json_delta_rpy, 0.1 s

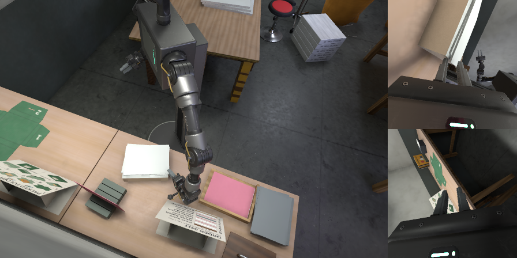R 258 -299 207, 87 0 -50, -50 0 -87, 22. L 213 483 79, 18 -92 -34, 7 -33 94, 22. Base. Camera 378 935 1386, -28 -44 -85, -91 41 8

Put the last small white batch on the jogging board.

{"left": {"position": {"x": -0.2, "y": 0.2, "z": 4.5}}}
